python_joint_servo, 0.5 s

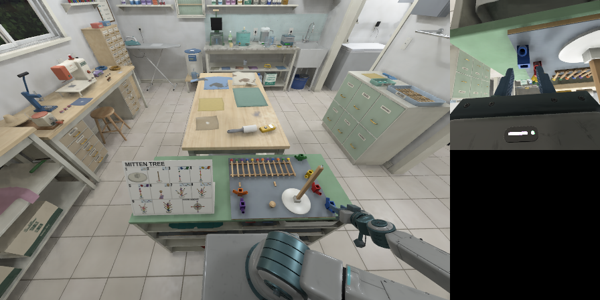R joints 121 64 52 125 -22 1 -66, 303 -400 886, 70 -7 -71, 9 100 -1, 40. Torso joints 591. Base. Camera 4 149 1604, 69 -1 -72, -1 -100 0
arm.servo_j([2.116, 1.111, 0.911, 2.178, -0.377, 0.024, -1.152])
arm.gripper.move(0.040)
torso.move(0.591)
base.move(0.000, 0.000, 0.000)

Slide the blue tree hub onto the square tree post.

arm.servo_j([1.985, 1.190, 0.836, 2.101, -0.380, -0.045, -1.145])
